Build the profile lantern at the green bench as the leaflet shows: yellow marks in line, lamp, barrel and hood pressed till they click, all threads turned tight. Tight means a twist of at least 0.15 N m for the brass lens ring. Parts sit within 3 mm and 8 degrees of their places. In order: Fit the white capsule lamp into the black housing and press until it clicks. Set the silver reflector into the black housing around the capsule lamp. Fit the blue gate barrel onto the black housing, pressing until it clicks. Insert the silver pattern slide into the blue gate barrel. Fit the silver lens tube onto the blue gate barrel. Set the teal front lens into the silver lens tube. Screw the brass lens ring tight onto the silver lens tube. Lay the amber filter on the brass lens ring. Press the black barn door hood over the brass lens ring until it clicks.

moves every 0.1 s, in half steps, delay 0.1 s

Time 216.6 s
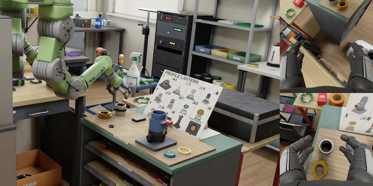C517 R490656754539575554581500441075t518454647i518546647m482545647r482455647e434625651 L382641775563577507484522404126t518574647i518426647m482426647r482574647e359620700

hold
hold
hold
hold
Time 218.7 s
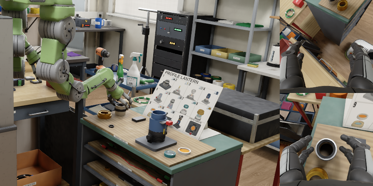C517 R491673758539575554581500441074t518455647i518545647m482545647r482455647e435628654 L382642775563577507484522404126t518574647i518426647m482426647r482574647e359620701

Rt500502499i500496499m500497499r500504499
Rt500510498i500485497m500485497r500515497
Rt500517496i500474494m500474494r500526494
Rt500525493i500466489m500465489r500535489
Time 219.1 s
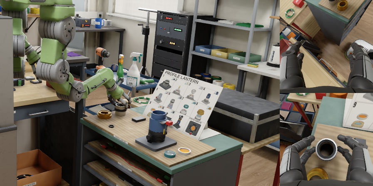C517 R491673758539575554581500441051t518466646i518533646m482536646r482465646e435628654 L382642775563577507484522404126t518574647i518426647m482426647r482574647e359620701

Rt500516495i500478493m500469491r500531491
Rt500488504i500517505m500499501r500501501
Rt500482506m500498501
Rr500502501
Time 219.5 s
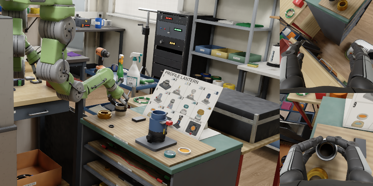C517 R491672758539575554581500441024t518477644i518517643m482536646r482465646e435628654 L382642775563577507484522404126t518574647i518426647m482426647r482574647e359620701

hold
Rm500496500r500504500
Rm500495500r500505500
hold
Rm500494499r500506499
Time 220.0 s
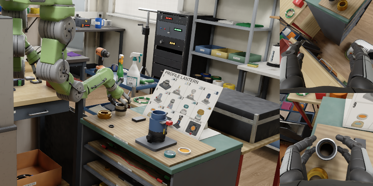C517 R491672758539575554581500441050t518467647i518533647m482536647r482464647e435628654 L382642775563577507484522404126t518574647i518426647m482426647r482574647e359620701

hold
Rm500494499r500507499
Rm500493499r500507499
R501490498502502499500
R504472501r500508499
R516448499500506500500m500492499r500508499
R535430491497512503500m500492498r500509498
R551420474497518503500
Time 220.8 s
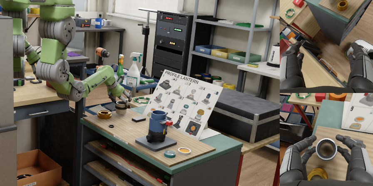C517 R494666758540575553579500439050t518467647i518533647m482536647r482464647e436625655 L382642775563577507484522404126t518574647i518426647m482426647r482574647e359620701

R557422453497522503500m500491498
R557430432497522503500r500509498
R555436420497522503500r500510498
R553442413497522503500m500490499
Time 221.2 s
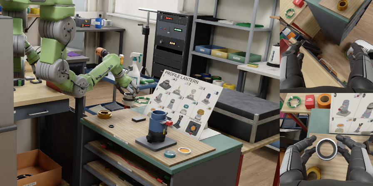C517 R506651748546577545570501428050t518467647i518533647m482536647r482465647e439622654 L382642775563577507484521404126t518574647i518426647m482426647r482574647e359620701

R551448407498524501500
R548454404498524501500m500489498
R547458402498522501500r500511498
R545460401498522501500m500488498
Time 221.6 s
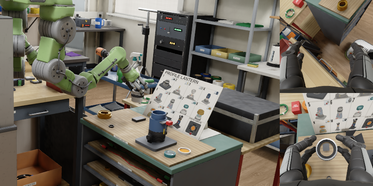C517 R516641729551578537557501418050t518467647i518533647m482536647r482465646e440620649 L382642775563577507484522404126t518574647i518426647m482426647r482574647e359620701

R542462399498524499500
R539466396498524499500m500488498
R539470394498522499500m500487498r500512498
R536474391499522498500
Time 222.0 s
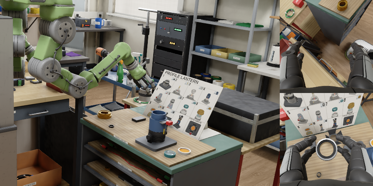C517 R525633709556578528544501410050t518467647i518533647m482535647r482465646e439619644 L382642775563577507484522404126t518574647i518426647m482426647r482574647e359620701

R533476389499524498500
R529480389499524498500m500486498r500513498
R526484387499522496500
R519492392501522496500
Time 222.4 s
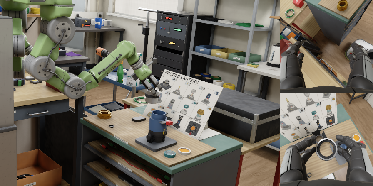C517 R533629687561577519530501405050t518467647i518533647m482535647r482465647e437619638 L382642775563577507484522404126t518574647i518426647m482426647r482574647e359620701

R512498396501522496500m500485498r500514498
R504504411501518496500
R499506435499512496500
R495506464499508498500m500485497r500515497
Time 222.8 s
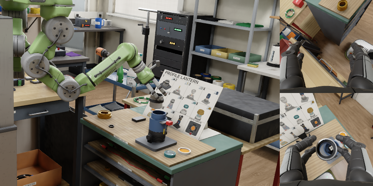C517 R535629669565575513518501402050t518467647i518533647m482535647r482465647e434620634 L382642775563577507484522404126t518574647i518426647m482426647r482574647e359620701

R495502485
Rr500516497
hold
Rm500484497r500517497
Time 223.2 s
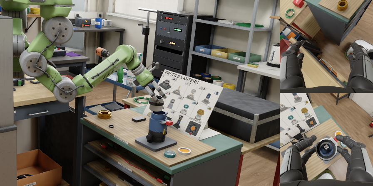C517 R535629664566575510515501401050t518467647i518533647m482535647r482465647e432621633 L382642775563577507484522404126t518574647i518426647m482426647r482574647e359620701

hold
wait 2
R496498499r500518497
Rm500483496r500518496
hold
